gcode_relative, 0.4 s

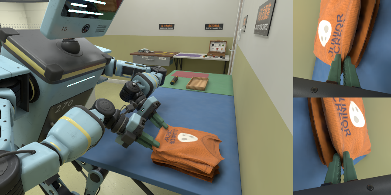R 526 -91 69, 79 25 -56, 57 3 82, 7. L 521 40 68, 81 -20 -56, -57 -2 -82, 7. Base. Camera 687 -586 439, -34 87 -35, 93 36 0

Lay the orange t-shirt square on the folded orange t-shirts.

T1 G91 G1 X-2.9 Y-4.2 Z-0.1 A0.0 B0.1 C-1.2 S6.0
T2 G91 G1 X0.5 Y-4.0 Z-0.2 A0.5 B0.0 C-1.5 S5.1
